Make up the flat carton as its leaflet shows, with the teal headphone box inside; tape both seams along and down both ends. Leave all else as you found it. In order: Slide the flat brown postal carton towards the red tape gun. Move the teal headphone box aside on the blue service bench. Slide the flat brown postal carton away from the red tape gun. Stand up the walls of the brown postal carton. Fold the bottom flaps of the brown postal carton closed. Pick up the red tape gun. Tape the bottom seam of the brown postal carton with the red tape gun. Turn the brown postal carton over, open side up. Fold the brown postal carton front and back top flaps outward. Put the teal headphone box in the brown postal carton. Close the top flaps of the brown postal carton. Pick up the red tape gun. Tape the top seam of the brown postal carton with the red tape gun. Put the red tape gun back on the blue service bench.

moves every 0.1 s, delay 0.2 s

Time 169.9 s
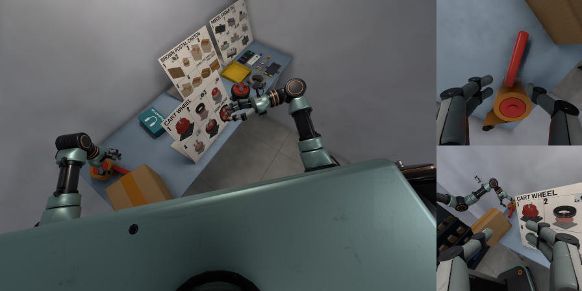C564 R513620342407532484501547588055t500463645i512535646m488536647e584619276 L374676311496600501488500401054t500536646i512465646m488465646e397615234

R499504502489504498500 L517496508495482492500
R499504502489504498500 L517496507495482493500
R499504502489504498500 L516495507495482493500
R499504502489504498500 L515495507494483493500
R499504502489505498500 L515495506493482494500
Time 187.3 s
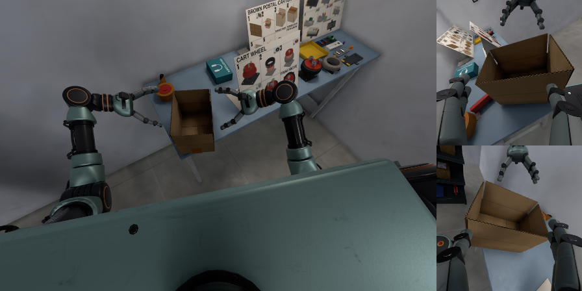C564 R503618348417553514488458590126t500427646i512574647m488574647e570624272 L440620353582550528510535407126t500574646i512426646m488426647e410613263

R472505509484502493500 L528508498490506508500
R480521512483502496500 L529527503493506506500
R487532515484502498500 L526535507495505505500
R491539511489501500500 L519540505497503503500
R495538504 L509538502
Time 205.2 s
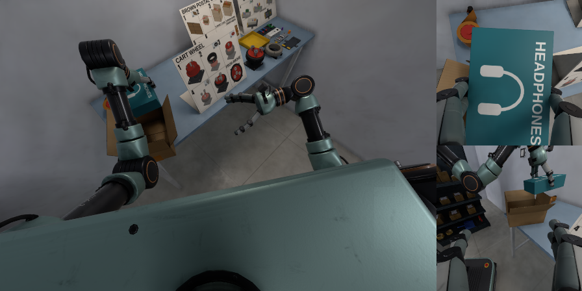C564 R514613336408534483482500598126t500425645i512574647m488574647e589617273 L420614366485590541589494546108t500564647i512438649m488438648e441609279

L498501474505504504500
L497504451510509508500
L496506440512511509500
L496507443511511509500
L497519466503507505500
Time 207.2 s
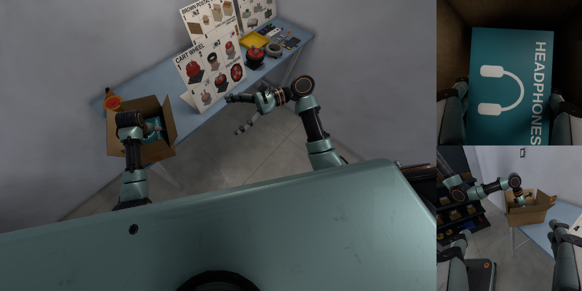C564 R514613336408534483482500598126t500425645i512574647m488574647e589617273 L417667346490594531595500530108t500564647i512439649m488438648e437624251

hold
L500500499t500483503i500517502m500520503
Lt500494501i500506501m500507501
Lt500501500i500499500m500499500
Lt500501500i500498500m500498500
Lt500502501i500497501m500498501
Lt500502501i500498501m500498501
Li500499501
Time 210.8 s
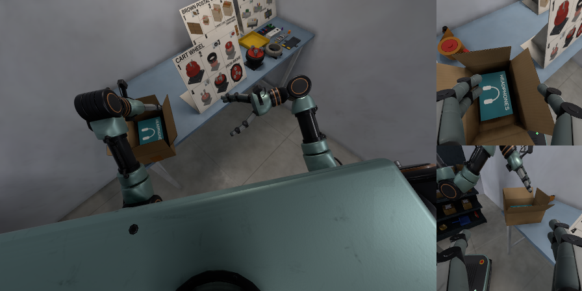C564 R510614336409539486482493598126t500425645i512574647m488574647e586619273 L430618348501579561600497503091t500557646i512448647m488448647e445624253

R490499497506501497500 L521497518504519498500t500492500i500512500m500512500
R490500497505500497500 L520499517503519498500t500491500i500512500m500512500
R490499497505500497500 L520501517503520497500t500491500i500505500m500505500
R491500497505500497500 L519502517504520497500t500491500i500505500m500505500
R491500497506501496500 L518503517504519498500t500490500m500504500
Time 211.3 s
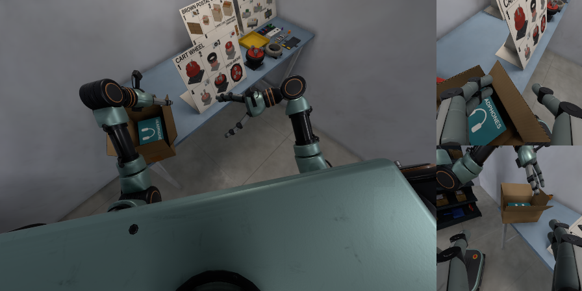C564 R506614335412546491482484597126t500425645i512574647m488574647e579622272 L442617357525575561594495468064t500546646i512466647m488465647e442621259

R491499497506501496500 L517504515504519498500t500497500i500501500m500501500
R491499497505500497500 L517505514503519498500t500493499i500507499m500507499
R490499497505500497500 L517505513503519498500t500497500i500501500m500501500
R491500498506501497500 L518504512504519498500t500495500
R491500497506501497500 L519504512504520498500t500493499i500504499m500504499
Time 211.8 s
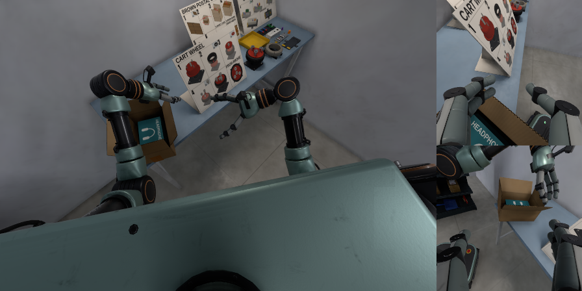C564 R501614335414551496482476595126t500425645i512574647m488574647e571624271 L453619366548570552577494437048t500536645i512471646m488471646e438618267

R491500497505500497500 L520504511503519498500t500498500i500499500m500499500
R490499497505500497500 L521503511503519498500
R491499498506501497500 L522502511503519498500
R491500497506501496500 L522501512503519498500
R491499497506500496500 L524500513503519498500
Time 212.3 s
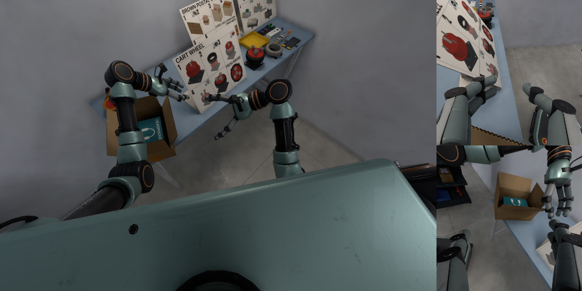C564 R496615334417556503481468593126t500425645i512574647m488574647e560626268 L464622372566566536550496413044t500531645i512471646m488471646e437611276

R491499497505500497500 L525500513504519498500
R492499497505500497500 L523500512504518498500
R495499498 L515499507502511499500
hold
hold
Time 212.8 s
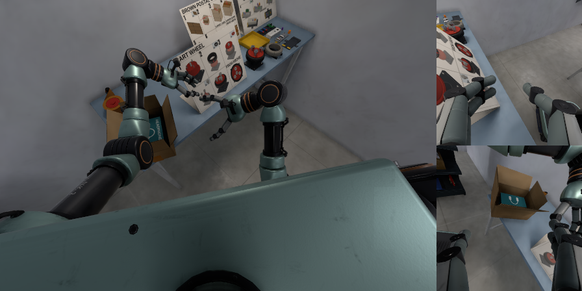C564 R492615333421560509480460589126t500425645i512574647m488574647e546626264 L476622379578561515518500402045t500532645i512470646m488470646e439598290

R500499498 L500499498
L500499499
B501508503
B503521509
B506535514
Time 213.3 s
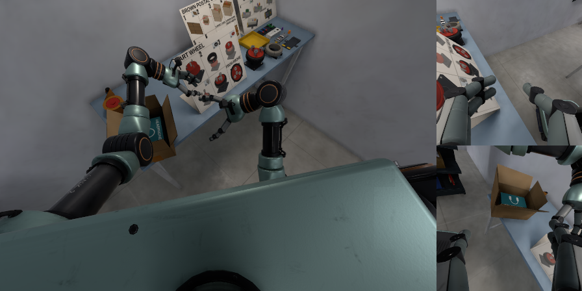C564 R491615333421561509479460589126t500425645i512574647m488574647e545626263 L477622379577562514517500402045t500532645i512470646m488470646e439596292

B508548519
B509557523
B509561525
B509561525
B508556524
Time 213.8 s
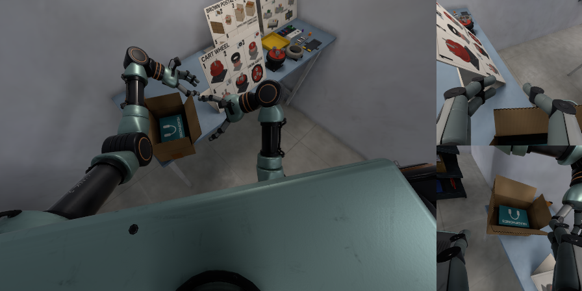C564 R491615333421561509479460589126t500425645i512574647m488574647e547626262 L476623379577562514518500402045t500532645i512470646m488470646e443596292

B507548520
B505537516
B504524510
hold
hold
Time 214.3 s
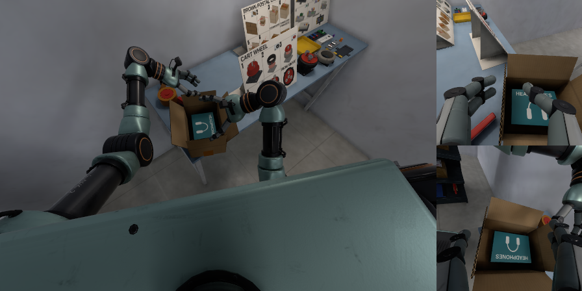C564 R492615333421561509479460589126t500425645i512574647m488574647e548626263 L478622379578561514518500402045t500532645i512470646m488470646e443596292

hold
hold
hold
hold
hold
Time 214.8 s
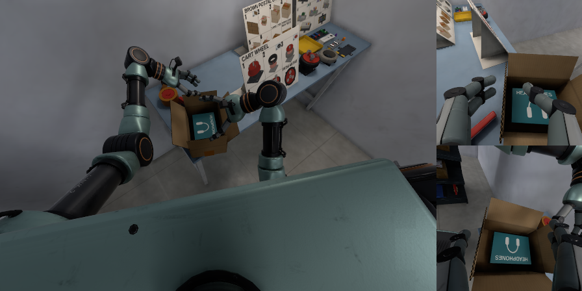C564 R491615333421560509480460589126t500425645i512574647m488574647e544626263 L476622379577562514518500402045t500532645i512470646m488470646e438596292

hold
hold
R501516500 L501516500
R499532501 L500533501
R499533501 L499533500
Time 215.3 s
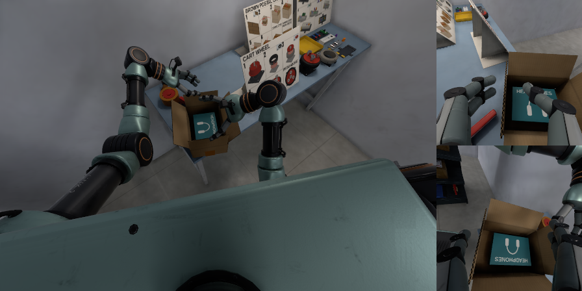C564 R491615333421560509479460589126t500425645i512574647m488574647e544626263 L477623379577562514518501402045t500532645i512470646m488470646e439596292

R500522502 L500521499
R499509508 L502509491
R498501515 L503500482
R498498520 L503497478
R498500522 L502499477
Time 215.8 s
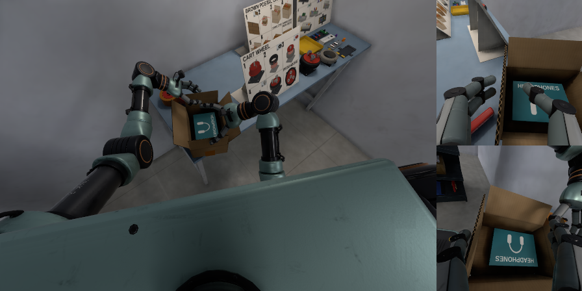C564 R491628336421561509479460589126t500425645i512574647m488574647e547627259 L477635377578562514518500402045t500532645i512470646m488470646e439598291

R499504523 L500503477
R501509524t500504502 L499507476
R504514520500501500500 L497512479m500507499
R506519517498501499500t500506503 L495517481m500509499
R508526514493501497500t500506503 L491521485m500510499
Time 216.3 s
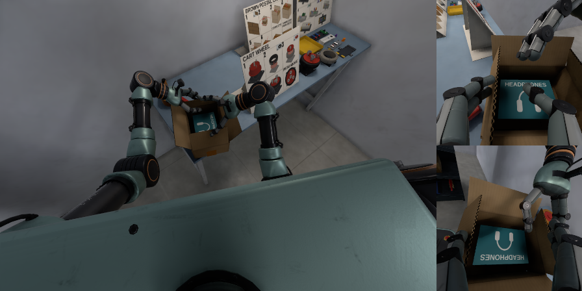C564 R490630348421561508479461590126t500421643i512574647m488574647e549625270 L477636367577562515518501402049t500532645i512469647m488463647e442608280

R509530512489500496500t500505503 L489522489m500511499
R511532509486500495500t500504502 L487523493m500511498
R512530504485500495500 L488520496m500511498
R509525501486500497500t500501500 L491514497
R504518500489499500500 L495504496499501501500
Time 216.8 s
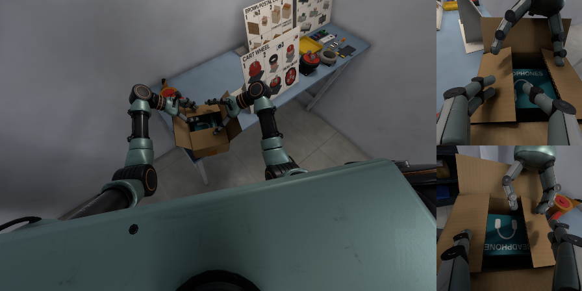C564 R495644354424565497479480596126t500427647i512574647m488574647e553623278 L473646362578561515517502402045t500532645i512469646m488469646e439613274

R502510499494499501500t500498499 L492485487502503503500m500504500
Rt500497499 L486468478505505505500m500503500
Rt500497499m500499500 L482459475507507505500m500496501
L480462476507507503500m500494501
R501504498499500499500t500497498 L476469480506505498500
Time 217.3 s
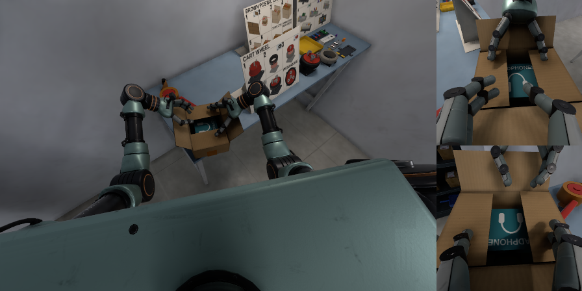C564 R496649355424564488479493597126t500428647i512574647m488575646e555620284 L468639355575564514512507401042t500532645i512469646m488476646e437616271

Rt500497498 L472478484505504493500
Rt500496498m500498501 L466486488505503488500
L464495491504501485500m500499500
L467505493503500484500
Rm500498501 L473515495502500486500
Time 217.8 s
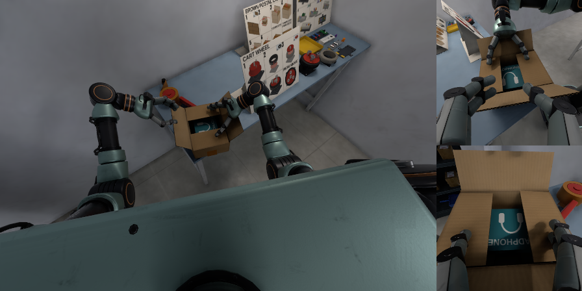C564 R496649355424564488479493597126t500425645i512574647m488575646e554620284 L453627347582555515506517402045t500532645i512469646m488470647e423617264

L484530497501500492500
L494539499501500497500
L500529499
Rm500497501 L501511499500500500500
Rt500499500
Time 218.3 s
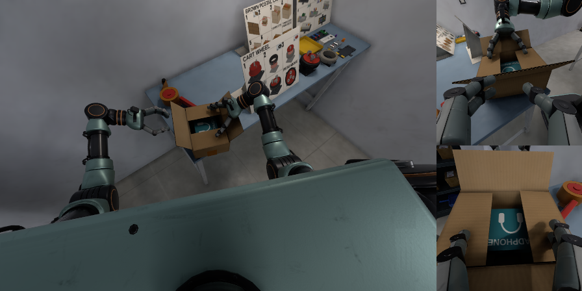C564 R496649355424564488479493597126t500424645i512574647m488575646e555620284 L444640345590540516509518402045t500532645i512469646m488470646e413616259

hold
L503498499500499500500
R502505497 L516497497501497497500
L529495495501494494500
R502506497 L535489498501495495500
Rt500500499m500497502 L534483503
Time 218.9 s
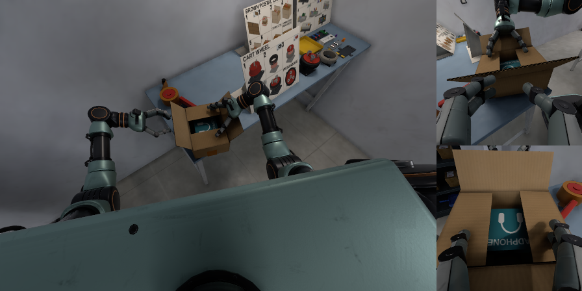C564 R496649355424564488479493597126t500424645i512574647m488574646e555620284 L446641345590539518511518402045t500532645i512469646m488470646e415618258

L535484508501500499500
L536491509
Rt500500501 L537500509i500499501
Rt500500501 L536508508
Rm500497501 L532517507
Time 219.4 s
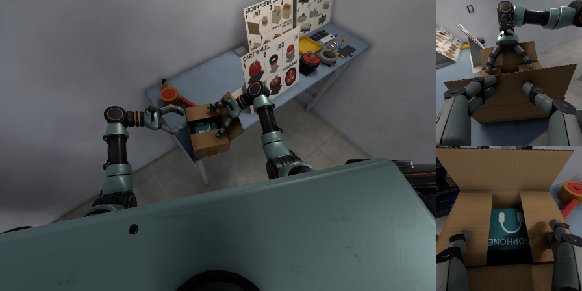C564 R496650355424564488479493597126t500424645i512574647m488574647e555620284 L463635347591534522517519403045t500532645i512470646m488470646e426622256

L528524506
L521531504
L514534503
Rt500501500 L507523501
L503511500
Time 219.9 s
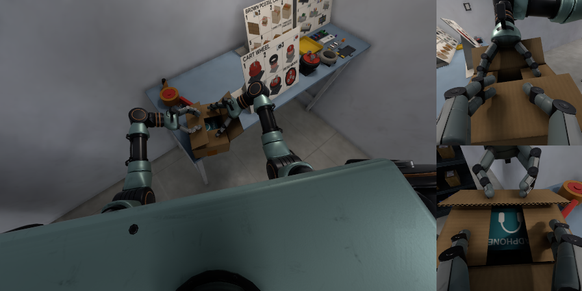C564 R496650355424564488479493597126t500425646i512574647m488574647e555620284 L478644350592534522516519403044t500531645i512469647m488470646e438622259

Rm500497500 L500505499500499501500
R501504498 L500502499t500502501
L496489499
R501500498 L491474498t500503501
R502482498 L482468495
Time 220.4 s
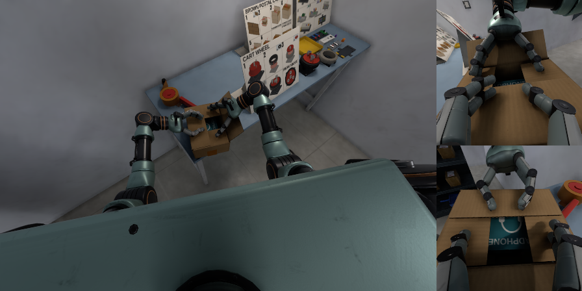C564 R496650355424564488478493597126t500425645i512574647m488574646e554620285 L480649351592534522517518403043t500530645i512469647m488470646e439621260

R505463498500499500500 L475472493499500500500
R514454502501498499500m500501500 L473488491494498498500
R525460504500497498500m500502500 L474505492489496496500
R534467508500496499500 L474514492486495495500t500499500
R540475510499495502500m500501500 L474515493485494495500
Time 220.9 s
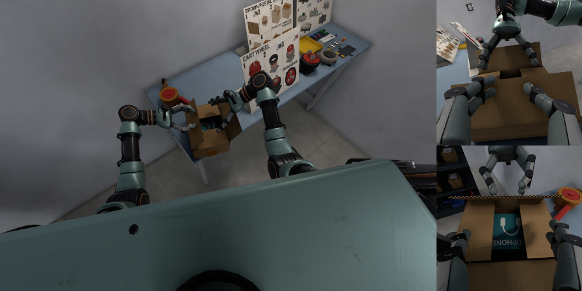C564 R499638355425565487478493597126t500425646i512574647m488572647e556619286 L471637348591534522518515403046t500533646i512469647m488470646e433622257

R541485511498497508500 L476516494486495495500
R539493510497498514500t500499500 L480517494488495495500
R538499510496499517500 L487519495491496497500
R537504510496500517500 L493523496493498498500
R527518508497501512500 L500525499
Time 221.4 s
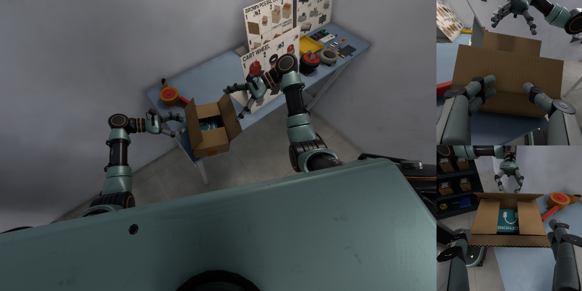C564 R518627360421558481472493596126t500425646i512574647m488574647e574612294 L458645345592531523527488404045t500532646i512469647m488470646e423621255

R516530505498501507500 L504526501
R506524501 L504517500
hold
hold
R500498498501500500500
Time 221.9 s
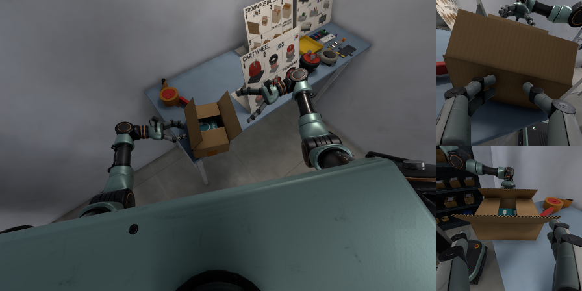C564 R530635364411540479474493596126t500424646i512574647m488574647e580609296 L457657345593531522528482406045t500532646i512469647m488470646e423620257

R500499499
hold
hold
hold
L499499499
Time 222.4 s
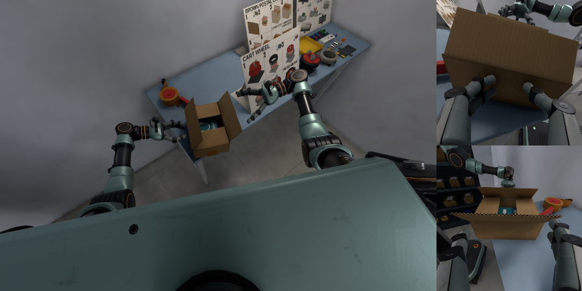C564 R530636364411540479474492596126t500424646i512574647m488574647e580609296 L457657345592531522529482406045t500532646i512469647m488470646e423620257

R499499499
R499499500 L499499500
hold
hold
hold
R489506494499500502500 L505499499500499500500
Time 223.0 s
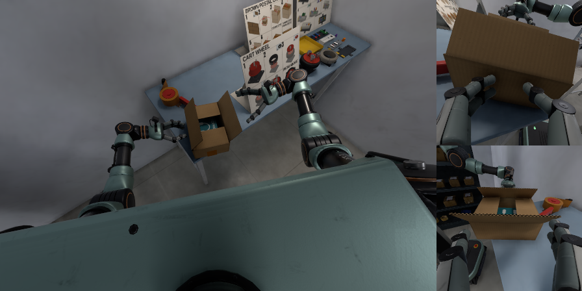C564 R530635364411540479474492596126t500424646i512574647m488574647e580609296 L457657345592531522529482406045t500532646i512469647m488470646e423620257

R477511489499500505500 L510499500
R471508487499499505500 L508499500
R471499489499500504500
R470491491i500499500
R470487491
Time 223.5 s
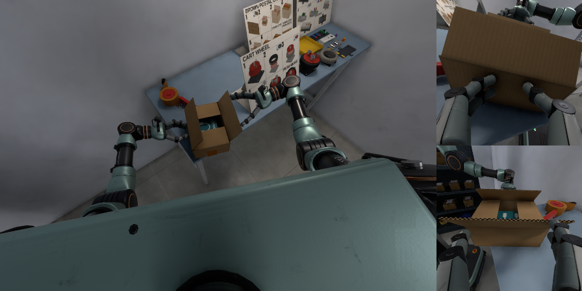C564 R522639361409536479474492596126t500424646i512575646m488574647e576612294 L460657346592531523529482406045t500532646i512469647m488470646e425621257

R468489491i500498501 Lt500500499
R467495490
R467503490i500497501
R468510491t500501500 Li500500499
R472518492i500499500
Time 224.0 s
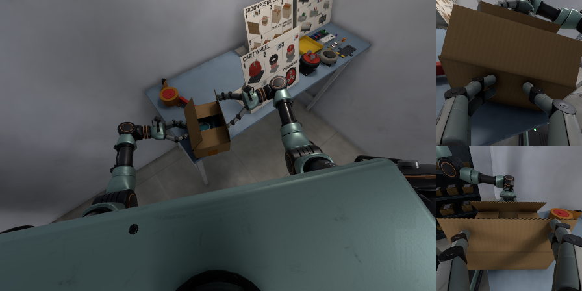C564 R507635357408534479475493597126t500424645i512575646m488574647e568616290 L460657346592531523530482406045t500532645i512469647m488470646e425621257

R476525493500500500500t500503501i500501500 Lt500500501
R482530494 Lt500501501
R488530496t500504502
R493522497t500505502m500498501 Lt500501501i500500501
hold
